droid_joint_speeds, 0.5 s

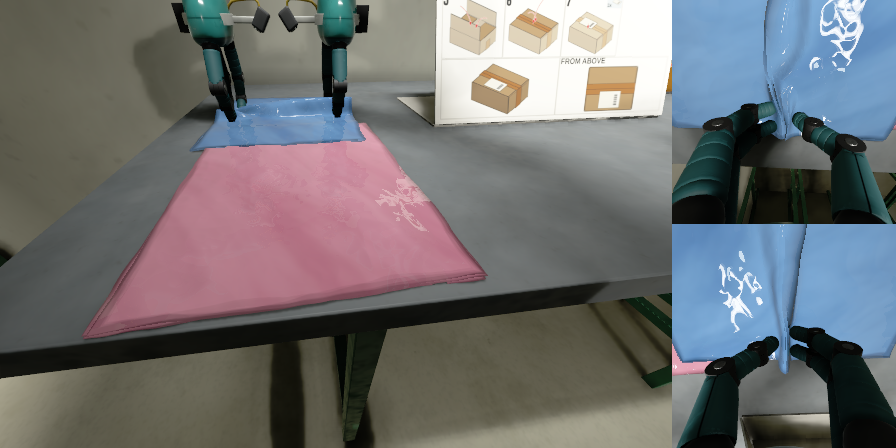R joints 102 30 -62 55 77 -92 44, 635 -67 17, 0 1 -100, 100 0 0, 11, tips 0 -14 145, 12 14 146, -12 14 146. L joints 99 35 -59 59 75 -94 43, 637 112 17, 0 1 -100, -100 -1 0, 16, tips 0 18 145, 12 -16 146, -12 -15 146. Torso joints 394. Base. Head -7 40. Camera 180 -10 129, 76 -9 -65, -12 -99 0

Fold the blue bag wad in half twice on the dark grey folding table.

[0.00, 0.00, 0.00, -0.01, 0.00, 0.00, 0.00, 1.00, 0.000, 0.014, -0.001, 0.000, -0.014, -0.001, 0.000, -0.014, -0.001, 0.00, 0.00, 0.00, 0.00, 0.00, 0.00, 0.00, 0.98, 0.000, -0.011, -0.001, 0.000, 0.011, -0.001, 0.000, 0.013, -0.001, 0.000, 0.000, 0.000, 0.000, 0.00, 0.00]
